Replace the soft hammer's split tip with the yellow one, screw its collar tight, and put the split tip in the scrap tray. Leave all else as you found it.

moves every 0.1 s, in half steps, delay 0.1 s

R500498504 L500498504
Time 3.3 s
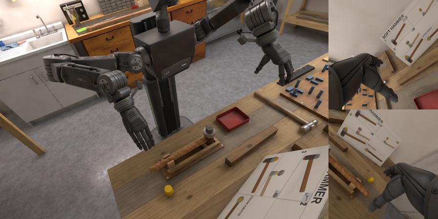C544 R465614336500600500555500416081t513490603i518589604m503590605r489590602l476588586e386570394 L578597374500600500445500584080t513510603i518411604m503410605r489410602l476412586e591551466

R500496504 L500496504
R500488502e502490498 L500488504e500490498
R500476502e502478498 L500478502e500478498
R498464502e500464498 L500464502e500466498
R498452504e500454500 L500454504e500456498
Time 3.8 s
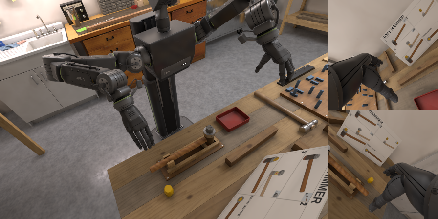C544 R465612336500600500555500416081t513490603i518589604m503590605r489590602l476588586e386569394 L578595374500600500445500584080t513510603i518411604m503410605r489410602l476412586e591550466

R500442504e502448500 L500442504e500450498
R500434504e502444500 L500436504e498448498
R500440504e502446500 L500440502e498450498
R500448504e502450500 L500448502e500452498
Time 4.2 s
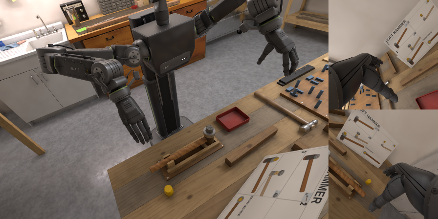C544 R465603336500600500555500416081t513490603i518589604m503590605r489590602l476588586e386560394 L578586374500600500445500584080t513510603i518411604m503410605r489410602l476412586e591541466

R500452504e502452498 L500452504e500452498
R500450502e502450498 L500450504e502452498
R500446502e502448498 L500448504e500450498
R498448504e502450498 L500448504e500450498
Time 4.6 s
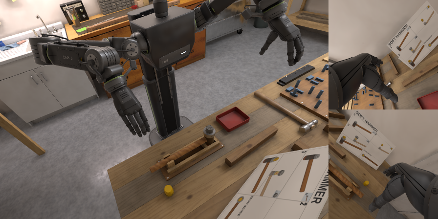C544 R465593336500600500555500416081t513490603i518589604m503590605r489590602l476588586e387551394 L578577374500600500445500584080t513510603i518411604m503410605r489410602l476412586e591533466

R498450504e500450498 L500452504e500452498
R500450504e502450498 L500450504e500452498
R500450504e502450498 L500452502e500452498
R500450504e502450498 L500448502e500452498
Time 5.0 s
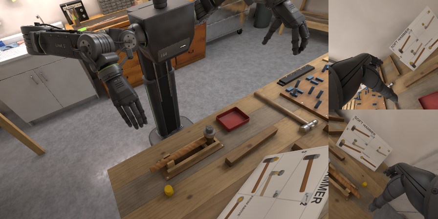C544 R465585336500600500555500416081t513490603i518589604m503590605r489590602l476588586e386542394 L578568374500600500445500584080t513510603i518411604m503410605r489410602l476412586e591524466

R500448504e502450498 L500448504e500452498
R500450504e502450498 L500452504e502452498
R498448504e502448498 L500450504e500450498
R498448504e502448498 L500448504e500450498
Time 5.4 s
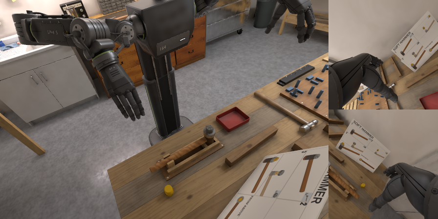C544 R465576336500600500555500416081t513490603i518589604m503590605r489590602l476588586e387534394 L578559374500600500445500584080t513510603i518411604m503410605r489410602l476412586e591515466

R500448502e502448498 L500448504e500450498
R500448502e502448498 L500448504e500450498
R500450504e502448498 L500450504e500450498
R500452504e500450498 L502452504e502452498
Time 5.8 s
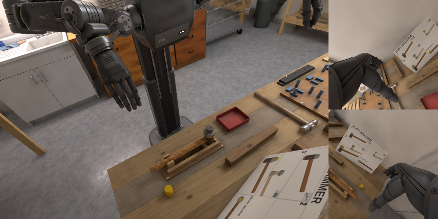C544 R465567336500600500555500416081t513490603i518589604m503590605r489590602l476588586e387524394 L578550374500600500445500584080t513510603i518411604m503410605r489410602l476412586e591506466

R500460504e500454496 L500460504e502454498
R500470504e500466498 L500472504e502466498
hold
L500494502
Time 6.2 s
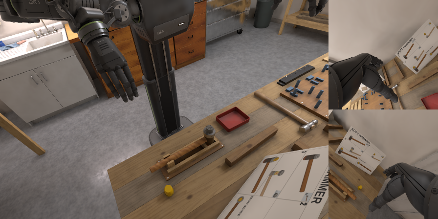C544 R465560336500600500555500416081t513490603i518589604m503590605r489590602l476588586e386516394 L578543374500600500445500584080t513510603i518411604m503410605r489410602l476412586e591498466

hold
hold
hold
hold
